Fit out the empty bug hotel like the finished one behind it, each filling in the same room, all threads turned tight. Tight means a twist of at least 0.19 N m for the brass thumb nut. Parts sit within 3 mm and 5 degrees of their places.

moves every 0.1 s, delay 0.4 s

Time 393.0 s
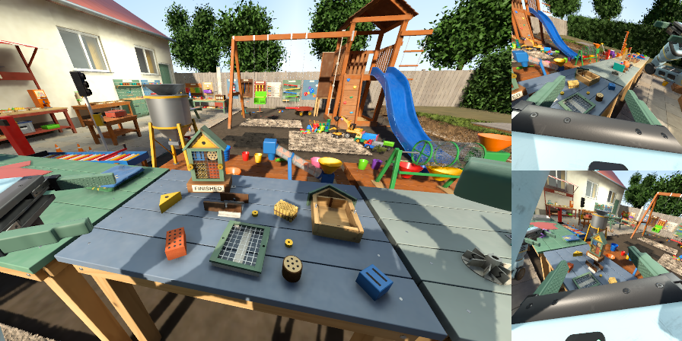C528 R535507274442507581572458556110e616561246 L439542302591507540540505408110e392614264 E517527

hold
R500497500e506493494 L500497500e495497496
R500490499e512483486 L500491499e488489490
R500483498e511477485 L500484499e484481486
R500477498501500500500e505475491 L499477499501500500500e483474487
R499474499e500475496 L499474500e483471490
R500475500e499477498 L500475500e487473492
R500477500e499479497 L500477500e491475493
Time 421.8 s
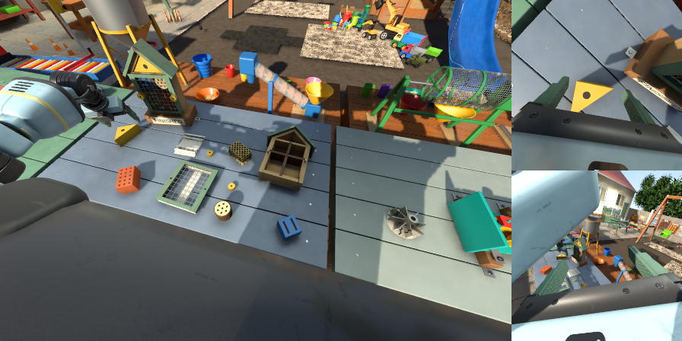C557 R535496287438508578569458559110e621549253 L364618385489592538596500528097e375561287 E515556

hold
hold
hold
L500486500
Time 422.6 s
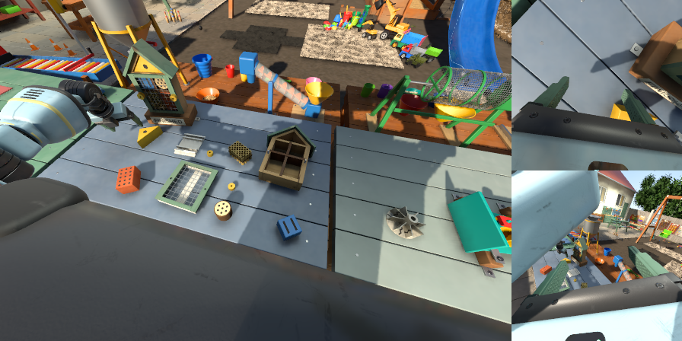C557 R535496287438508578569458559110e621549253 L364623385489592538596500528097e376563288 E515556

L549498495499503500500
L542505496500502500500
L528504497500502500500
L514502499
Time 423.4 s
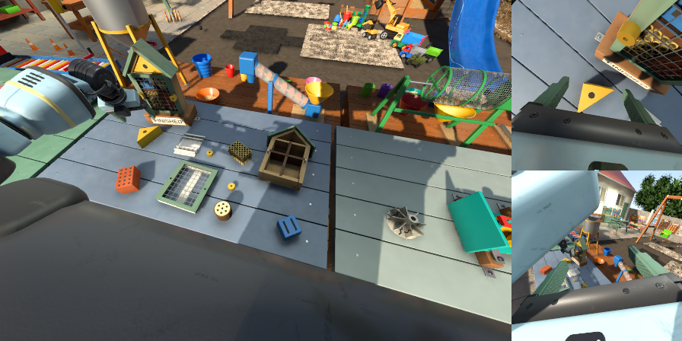C557 R535496287438508578569458559110e621549253 L385610383490592538597501525097e373558286 E515556

hold
L500514501
L500526501
L501527500
L500518500
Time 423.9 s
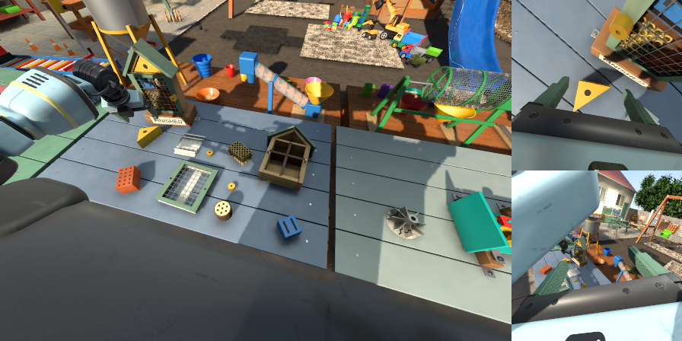C557 R535496287438508578569458559110e621549253 L387610382490592538597500524097e374559287 E515556

L500514500
L500512500
L500508500
hold
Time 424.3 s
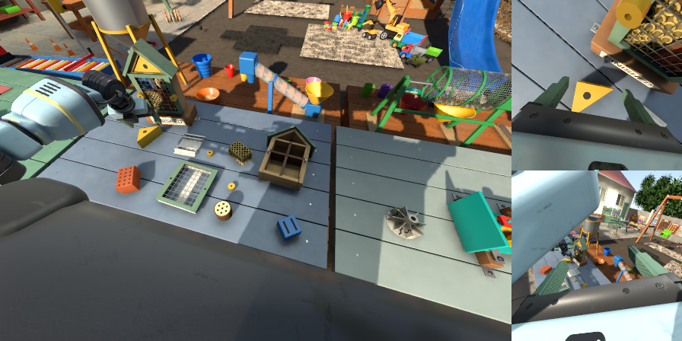C557 R535496287438508578569458559110e621549253 L387618383490592538597500524097e375561287 E515556

hold
hold
L500500500500500500469
hold
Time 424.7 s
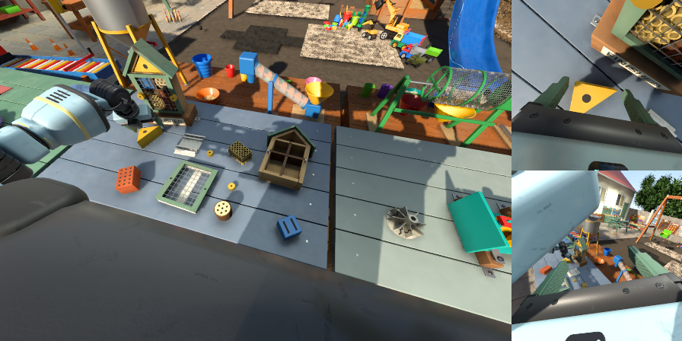C557 R535496287438508578569458559110e621548253 L387623383490592538597500524097e376563287 E515556

hold
hold
hold
hold
hold
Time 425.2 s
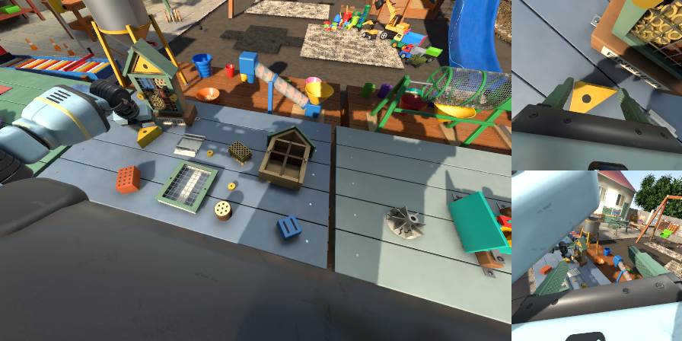C557 R535496287438508578569458559110e621549253 L387623383490592538597500524077e376563287 E515556

hold
L500487500
L500473500
L500461500
L503458500500501500500
L517460499500504500500
L534469496499508500500
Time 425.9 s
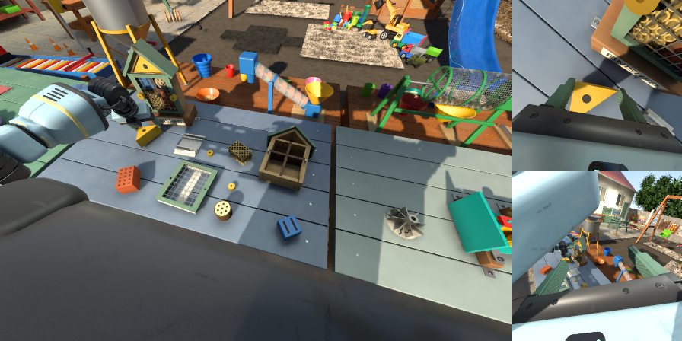C557 R535496287438508578569458559110e621549253 L387620383490592538597500524076e376563287 E515556

L551482494499513500500
L562494494500516499500
L566500493500517499500
L566501493500517500500e516504514
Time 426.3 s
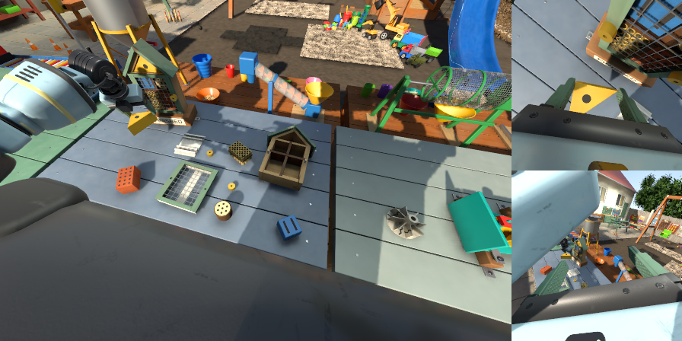C557 R535496287438508578569458559110e621549253 L392603382492592539598500520076e374557287 E515556

L566500492500517500500
L567500492500517500500
L566500492500517500500
L566500493500517499500
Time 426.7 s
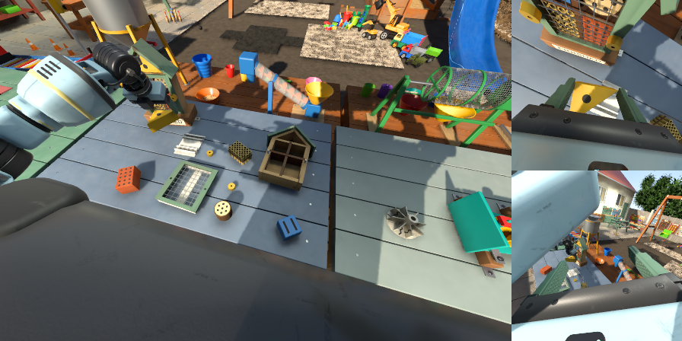C557 R535496287438508578569458559110e621549253 L418600379501592539600500497076e378559291 E515556

L566500492500517499500
L566500491500517500500
L565500492500516500500
L566500492500516500500
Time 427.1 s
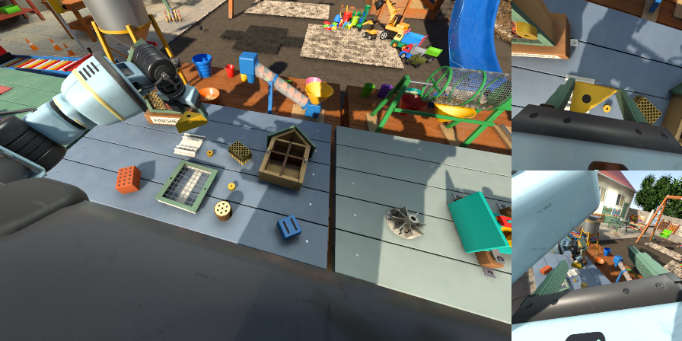C557 R535496287438508578569458559110e621548253 L447600376510592538596501472076e388561298 E515556

L566500492500517500500
L565499492500517500500
L565499492500517499500
L565500491500517499500
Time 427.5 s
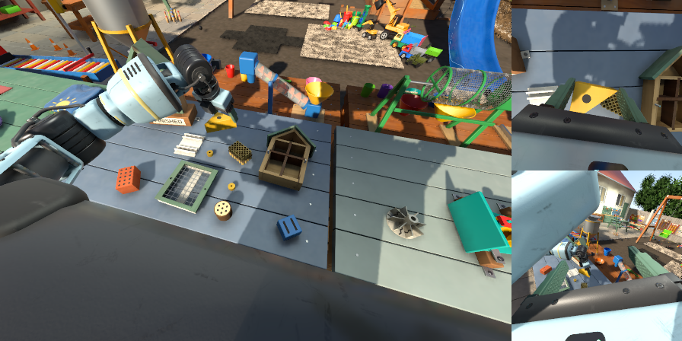C557 R535496287438508578569458559110e621548253 L475600373520592534586500449076e403564306 E515556

L566499491500517500500
L566500491500516500500
L563500492501516500500
L557501493501515500500
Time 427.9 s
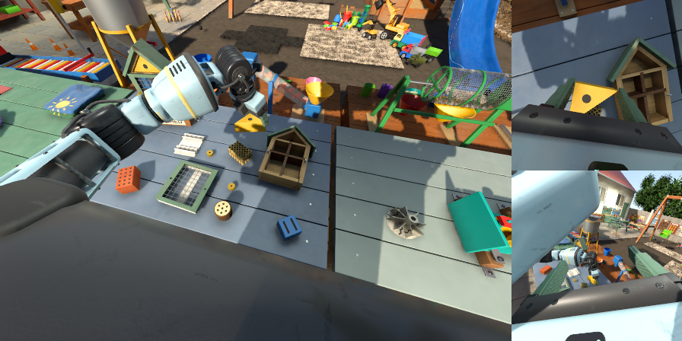C557 R535496287438508578569458559110e621548253 L503600370528592527571500429076e422564312 E515556

L540506495501510499500
L522511497500505499500
L508510499500502500500
L503505500
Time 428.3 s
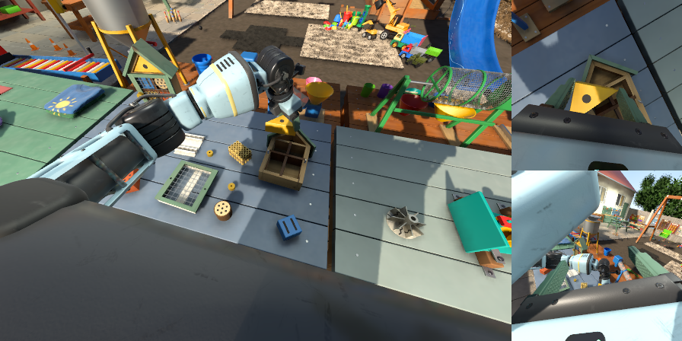C557 R535496287438508578569458559110e621548253 L528601366532592521553500416076e446561313 E515556

hold
hold
hold
hold
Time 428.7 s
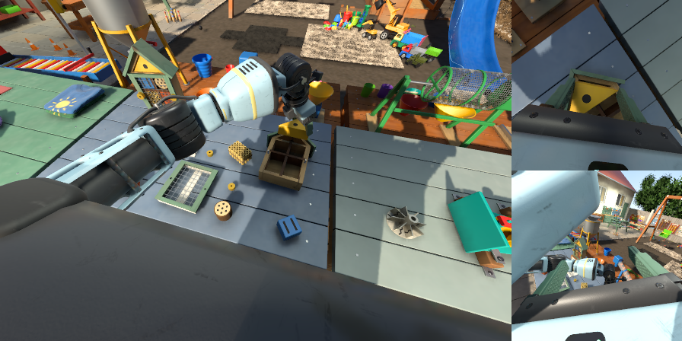C557 R535496287438508578569458559110e621548253 L540604365535592517544500410076e458560310 E515556

hold
hold
L499500500
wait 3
L501506500
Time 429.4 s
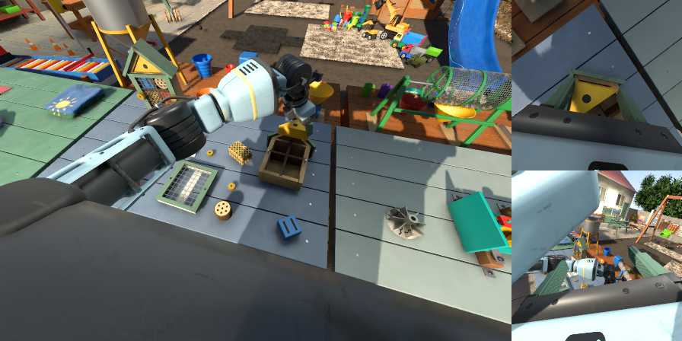C557 R535496287438508578569458559110e621548253 L540604365535592518544500410076e459560310 E515556

L501513500
L500513500
L500509500
L500507500
L500509500
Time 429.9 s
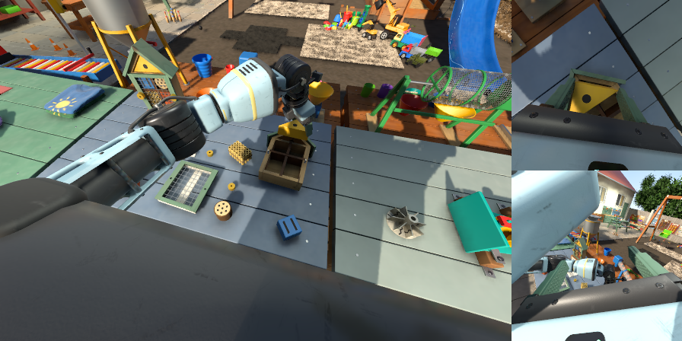C557 R535496287438508578569458559110e621549253 L540605365535592518544500410076e459561310 E515556

L500512500
L500515500
L500515500
L500512500
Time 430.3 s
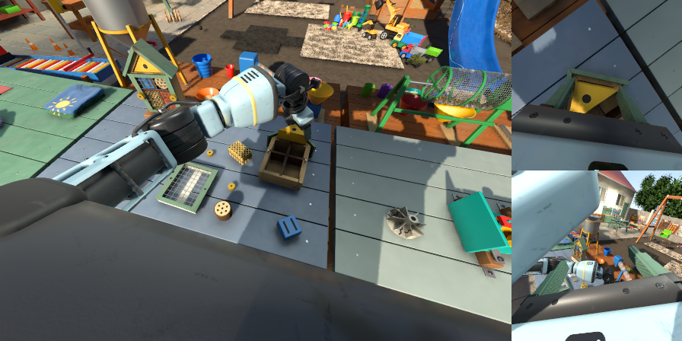C557 R535496287438508578569458559110e621548253 L540610365535592518544500410076e459563309 E515556

L500506500
L500502500
hold
hold
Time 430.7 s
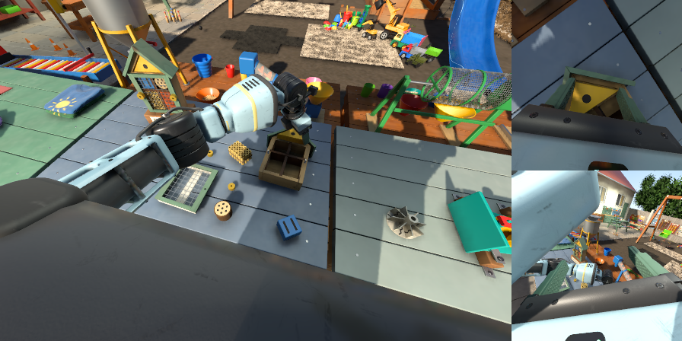C557 R535496287438508578569458559110e621548253 L540615365535592517544500410076e460565309 E515556

L500500499500500500510
L500500499500500500505
hold
hold
hold
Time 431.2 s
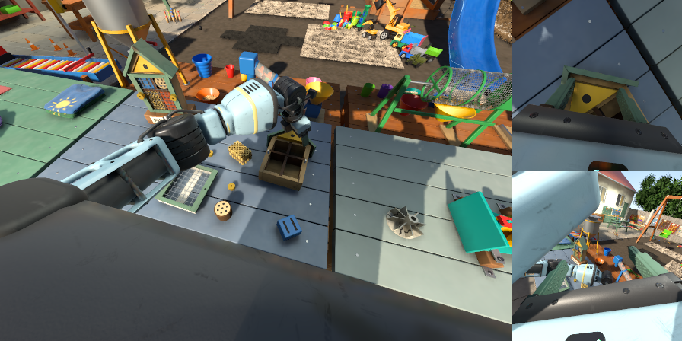C557 R535496287438508578569458559110e621548253 L540618365535592518544500410076e460566308 E515556

hold
L500489500
L497478499500500500503
L482475496500497501500
L464482493499494501506
L450492491499492501500
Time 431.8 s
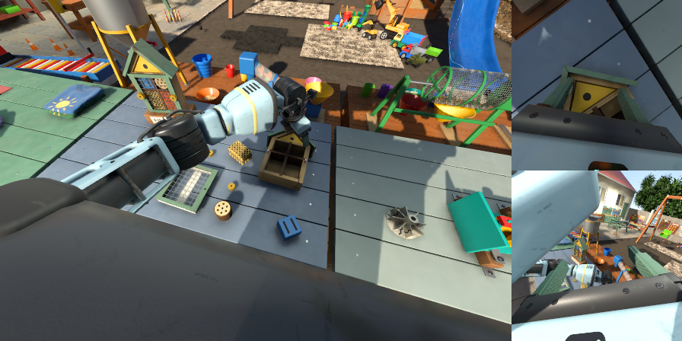C557 R535496287438508578569458559110e621548253 L540618365535592518544500410081e460566308 E515556

L444500490499491501504
L443503489498490501500
L443504488498490501504
L442504489499490501500
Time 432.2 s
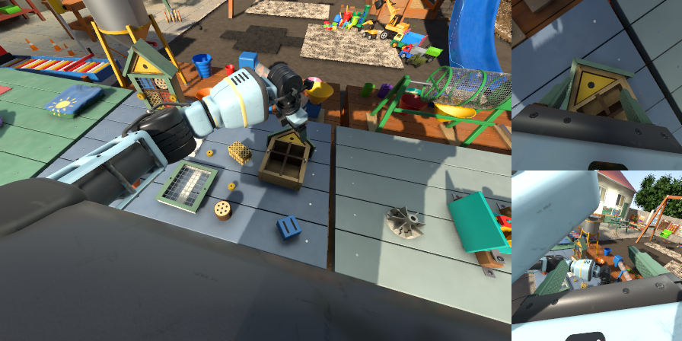C557 R535496287438507578569458559110e621549253 L535610364533592519547501412088e449564311 E515556

L443504489499491501503
L451503491499492501500
L461503492499493501500
L474502495500495501500
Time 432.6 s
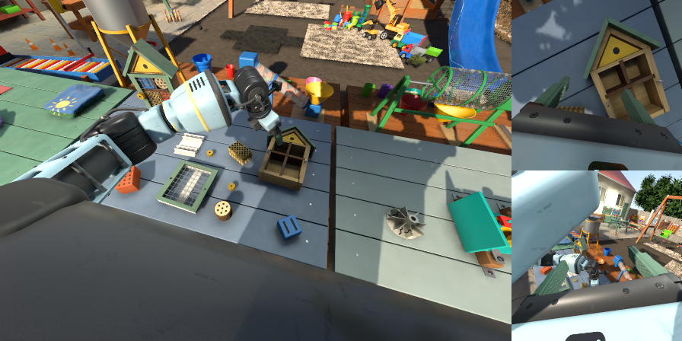C557 R535496287438508578569458559110e621549253 L509609359529593522560500420096e425568311 E515556

L484501497500497500500
L492500499
L496500500
hold
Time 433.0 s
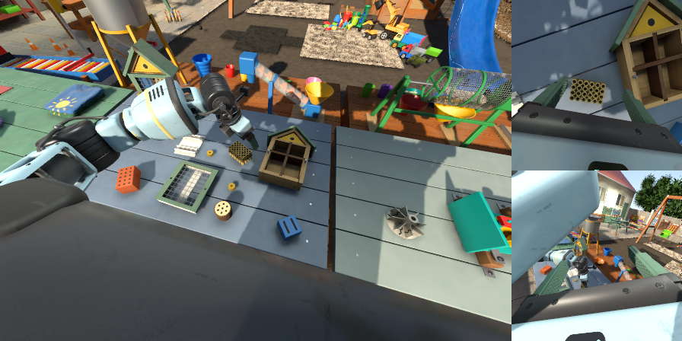C557 R535496287438508578569458559110e621549253 L488610355525593525570501428099e406569306 E515556

hold
hold
hold
L501514500
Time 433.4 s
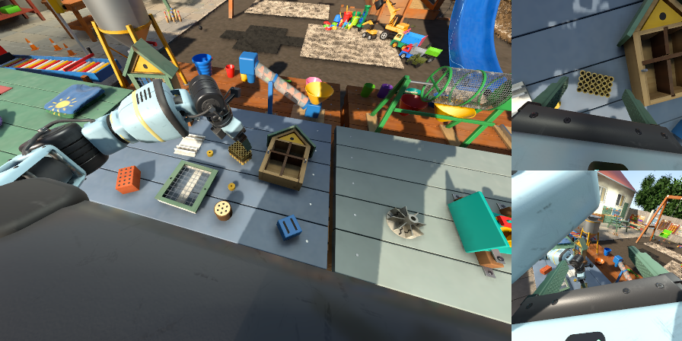C557 R535496287438508578569458559110e621549253 L483610354525593526572501430099e402569304 E515556

L501527500
L500527500
L500518500
L500514500
L500513500
L500507500
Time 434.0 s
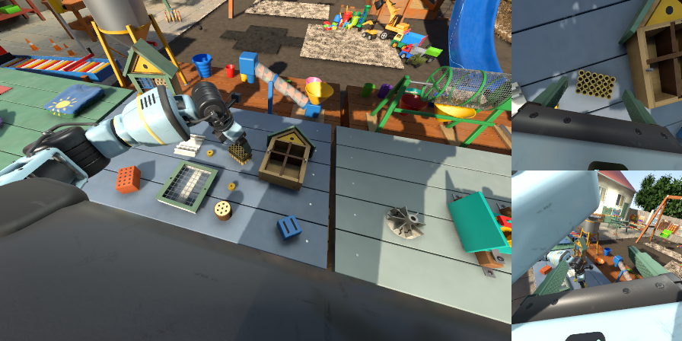C557 R535496287438508578569458559110e621549253 L483614354525593526571501430099e402571303 E515556

hold
L500500500
hold
L500500500500500500476
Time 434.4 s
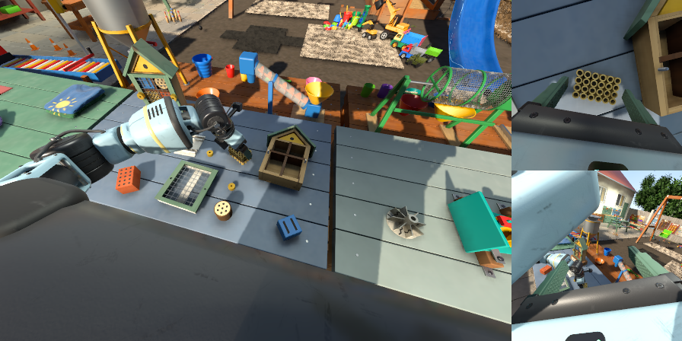C557 R535496287438508578569458559110e621548253 L483622354525593526571501430099e403574302 E515556

hold
hold
hold
hold
L500500500500500500493
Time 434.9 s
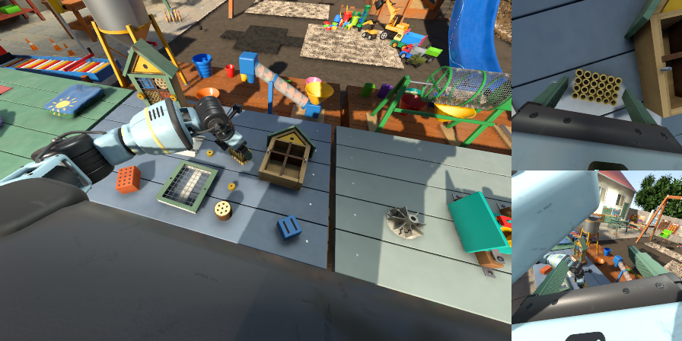C557 R535496287438508578569458559110e621548253 L483624354525593526571501430094e403574302 E515556

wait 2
L500487500500500500504
L500474500
L500462500
L502458499500502500500
L512460494500511500500
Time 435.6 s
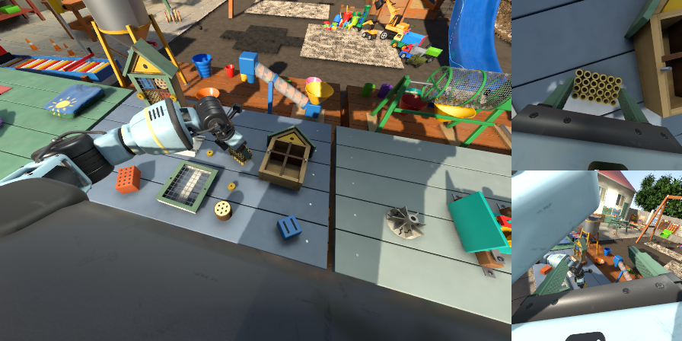C557 R535496287438508578569458559110e621548253 L483623354525593526571501430080e403574302 E515556

L523469488500522500500
L532482484500531500500
L536494481499535500500
L537500480499537500500
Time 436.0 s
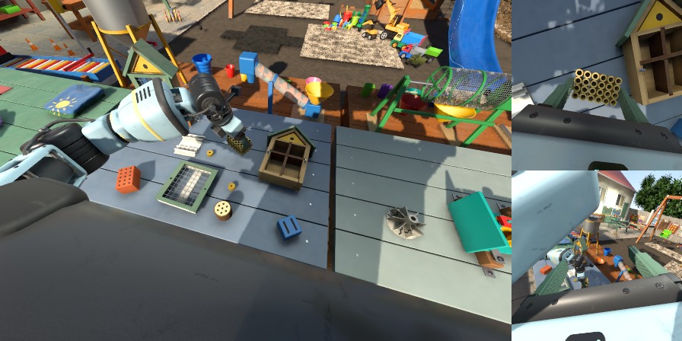C557 R535496287438508578569458559110e621549253 L484609354525593526571501429080e402569304 E515556

L536500480500537500500
L535500480500537500500
L534503481500535500500
L525509486500526500500
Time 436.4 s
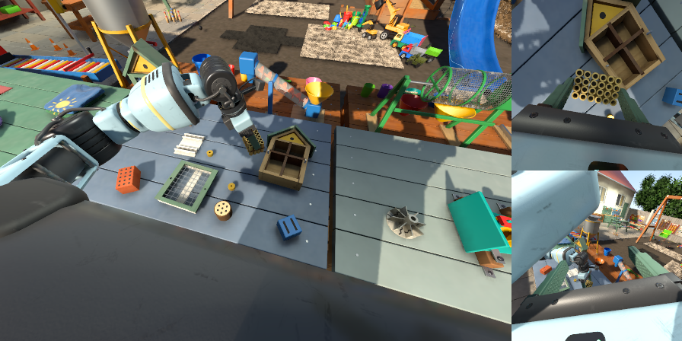C557 R535496287438508578569458559110e621549253 L496601347533594513536500407080e410566308 E515556

L514514491500516499500
L505512496500507499500
L502506499
L501501500501501500500
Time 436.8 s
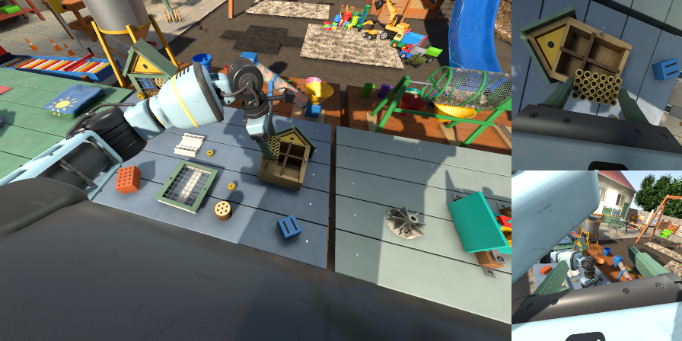C557 R535496287438508578569458559110e621548253 L513602338534594492478500403080e423565312 E515556

hold
L500500500500500500500
hold
L500501500
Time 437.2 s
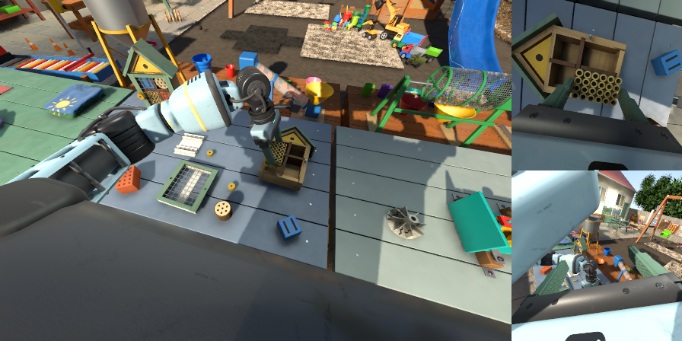C557 R535496287438508578569458559110e621548253 L516606336534594489468500405080e427567311 E515556

L500505500
L500510500
L500510500
L500508500
L500507500
L500509500
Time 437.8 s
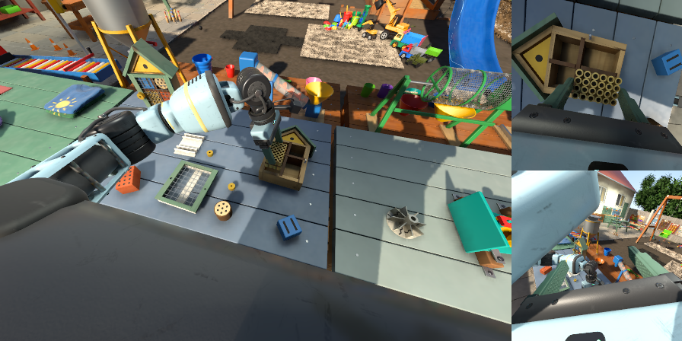C557 R535496287438508578569458559110e621549253 L516607336534594489468501405080e427568311 E515556

L500512500
L499516500
L500514501
L500511500
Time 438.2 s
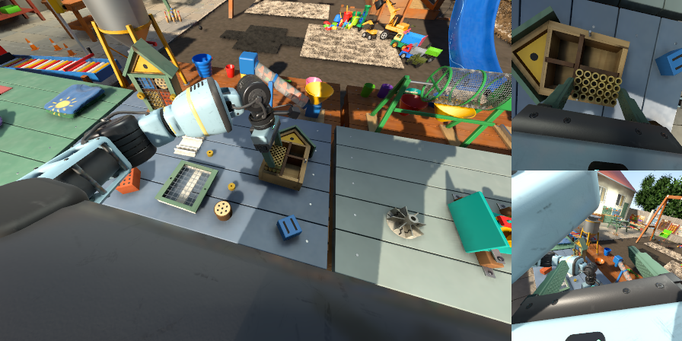C557 R535496287438508578569458559110e621548253 L516610336534594489468501405080e427569311 E515556

L500506500501500501500
hold
hold
hold
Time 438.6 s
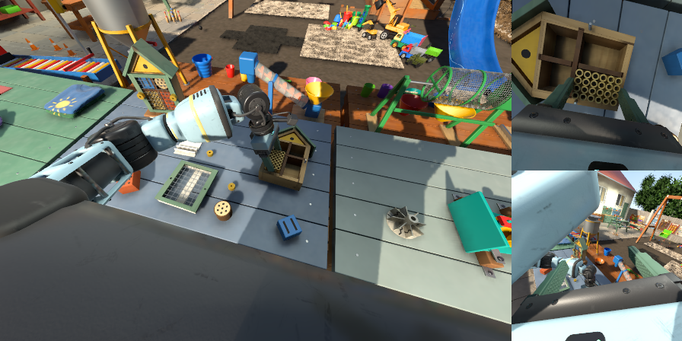C557 R535496287438508578569458559110e621548253 L515616336534594489468501405080e427572310 E515556

L500500500500500500510
L500500500500500500508
hold
hold
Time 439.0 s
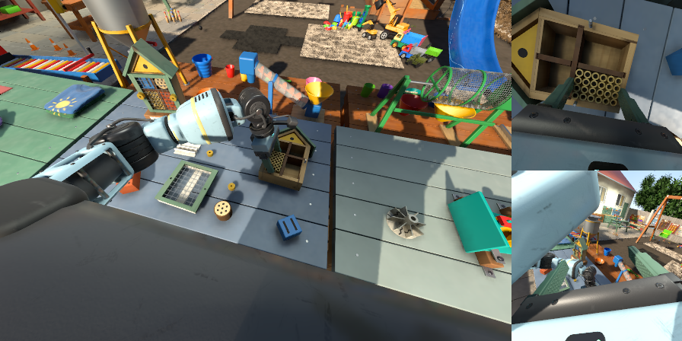C557 R535496287438508578569458559110e621548253 L515618336533594490468501405080e428572310 E515556

hold
hold
L498487497
L493475493500501500495
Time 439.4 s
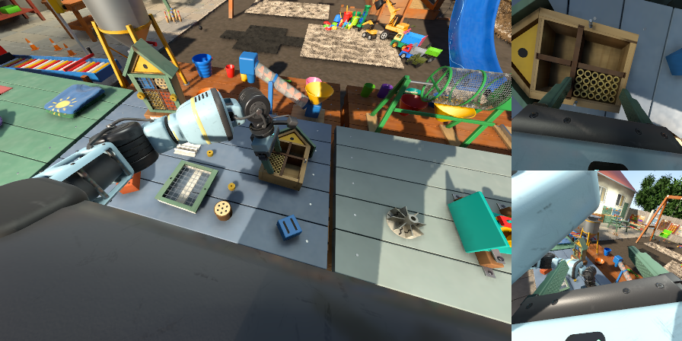C557 R535496287438508578569458559110e621548253 L515618336533594490468501405088e428572310 E515556

L478477479500505501500
L462488464500508502496
L454497456501509502500e451497489
L452500453501510502495
L451502452500511502500
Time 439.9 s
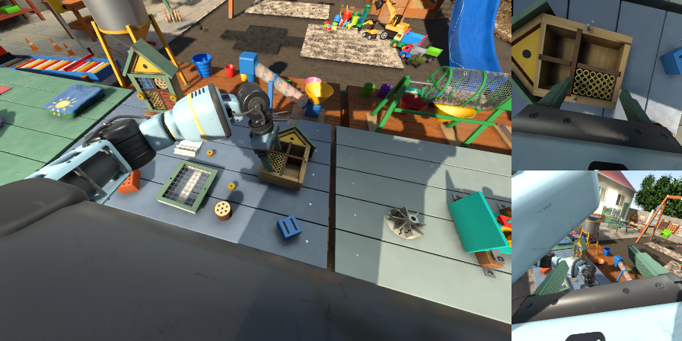C557 R535496287438508578569458559110e621548253 L515614335533594490468501405088e426570310 E515556

L452503453500510502497
L456502457500509502500
L462502463499508501500
L473501474499506501500
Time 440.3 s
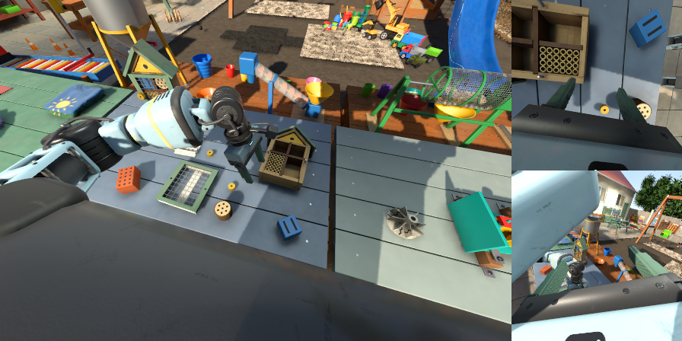C557 R535496287438508578569458559110e621549253 L499610321529595488457502410075e407569306 E515556

L484501484499504501500
L493501492
L497501497
L499500499
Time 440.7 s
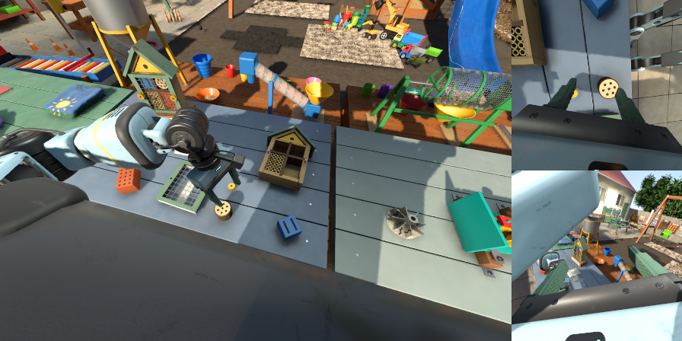C557 R535496287438508578569458559110e621549253 L478611300525596485444502417071e389567297 E515556

hold
hold
hold
hold
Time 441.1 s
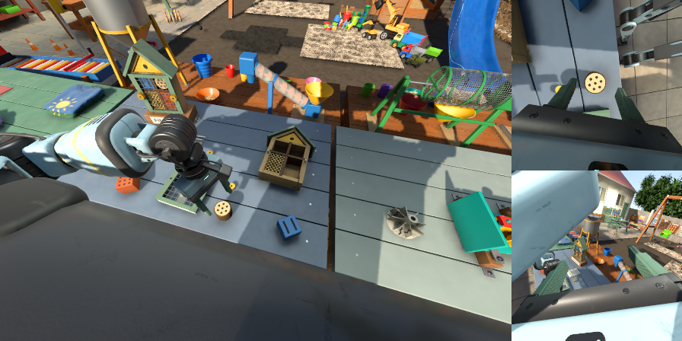C557 R535496287438508578569458559110e621549253 L474611295524596484441501419071e385567294 E515556

L500514501
L501527501
L501527500
L500519500
L500514500
L500511500
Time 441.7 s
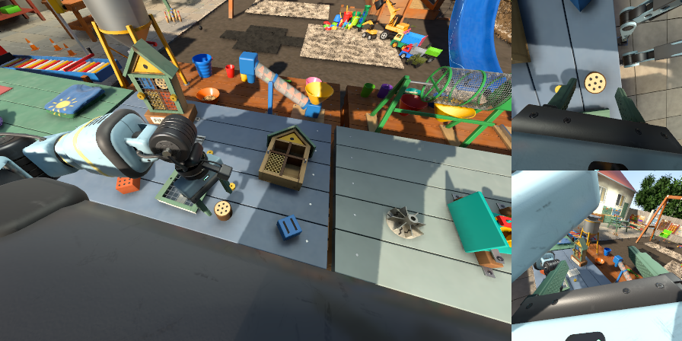C557 R535496287438508578569458559110e621549253 L474611295524596484441501419071e385567294 E515556

L500507500
hold
hold
hold
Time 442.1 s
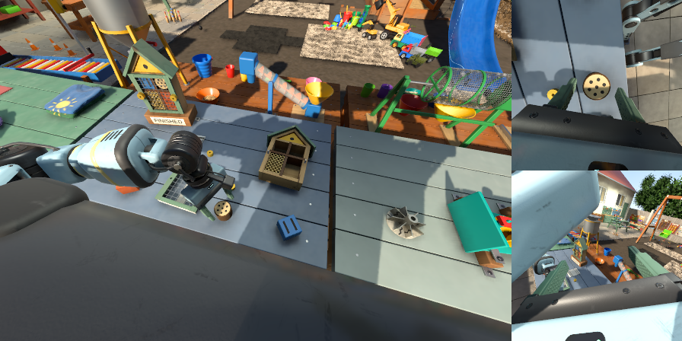C557 R535496287438508578569458559110e621549253 L474622296524596483441500419071e385571292 E515556

L500499500500500500468
hold
L500500500
hold
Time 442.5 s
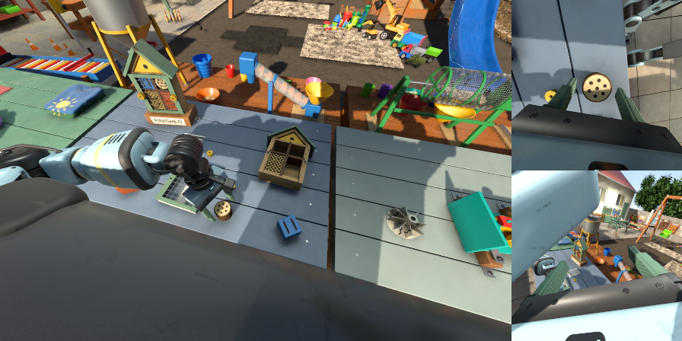C557 R535496287438508578569458559110e621549253 L474624296524596483441501419071e385572292 E515556

hold
hold
hold
hold
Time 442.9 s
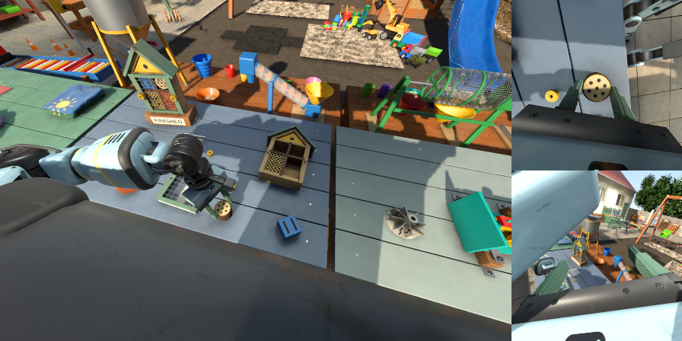C557 R535496287438508578569458559110e621549253 L474624296524596483441501419050e385572292 E515556

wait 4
L500488500
L500474500e501486507
L501462500
L503457502500499500500
L514460512500492500500
L528469524500484500500
L541483534500476500500
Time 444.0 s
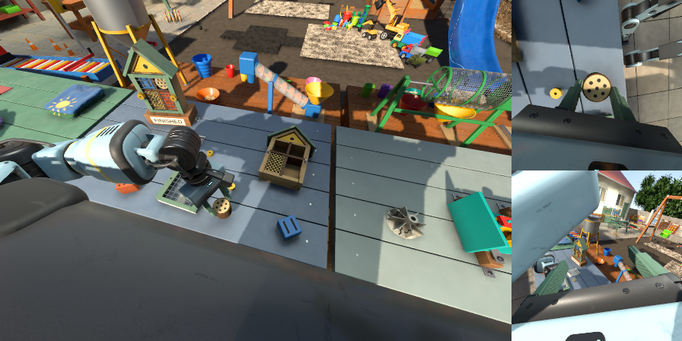C557 R535496287438508578569458559110e621549253 L474617296524596484441501419050e385569293 E515556

L548494540500471500500
L552500544500468500500
L552501545501468500500
L552501545501468500500
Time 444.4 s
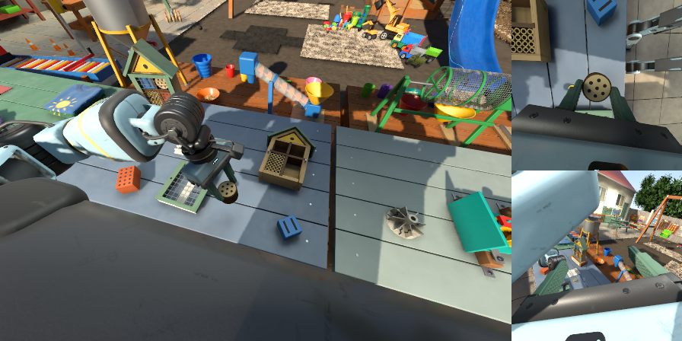C557 R535496287438508578569458559110e621549253 L482601302526596488455501411050e391564299 E515556

L552500544501468500500
L551500544501468500500
L550501544502468499500
L548501543502469499500
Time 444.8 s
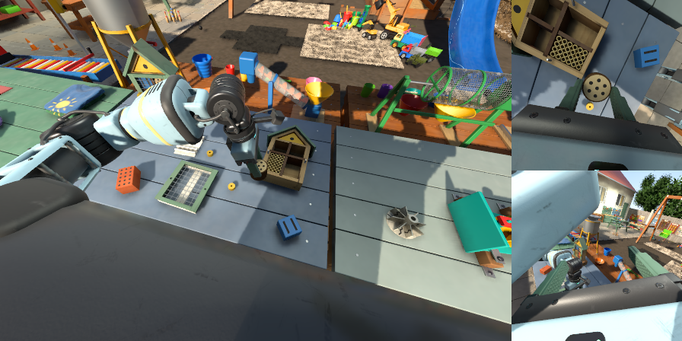C557 R535496287438508578569458559110e621549253 L501601318529596498494500400050e411566308 E515556

L544503539501472500500
L531509528501480500500
L516515515502489500500
L505513507
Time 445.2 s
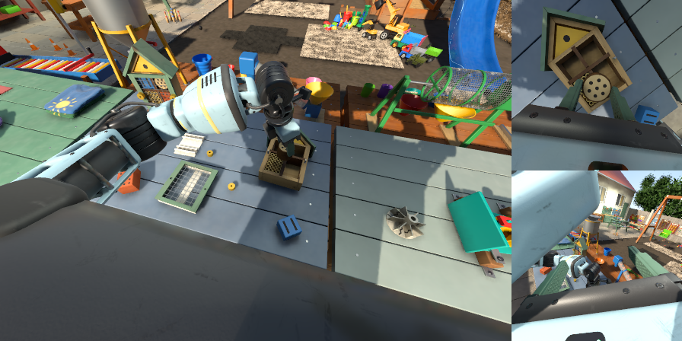C557 R535496287438508578569458559110e621548253 L523601337527596511540500408050e435565313 E515556

L501506503501499499500
L500502501
hold
hold
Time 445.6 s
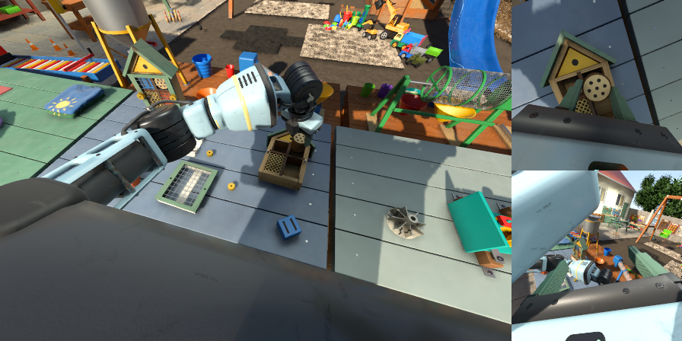C557 R535496287438508578569458559110e621549253 L536605349522596520566501425050e452563311 E515556

hold
L500505500
L501510501
L501511501
L500508500
